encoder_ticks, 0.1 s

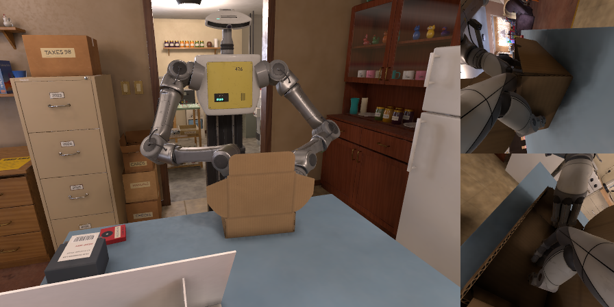R joints 34 24 -51 98 41 -71 -27, 587 -41 24, 19 -23 -95, 13 97 -21, 21, tips 16 32 134, 24 69 135, 7 69 135, -11 70 132. L joints 20 40 -53 106 26 -28 -43, 606 115 37, 72 -4 -69, 3 100 -3, 12, tips 17 -39 133, 25 -68 134, 6 -67 134, -11 -66 130. Torso joints 839. Base. Camera 1403 -227 542, -94 16 -31, 18 98 -2
2436,2316,1463,3159,2517,1245,1737,21,16,32,134,24,69,135,7,69,135,-11,70,132,2275,2500,1446,3255,2342,1728,1563,12,17,-39,133,25,-68,134,6,-67,134,-11,-66,130,839,0,0,2048

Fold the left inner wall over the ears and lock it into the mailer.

2432,2311,1454,3142,2512,1253,1732,35,15,32,134,29,98,137,7,69,135,-11,69,132,2258,2478,1457,3231,2302,1748,1549,0,16,-54,128,24,-58,132,6,-63,133,-11,-67,130,838,0,0,2048
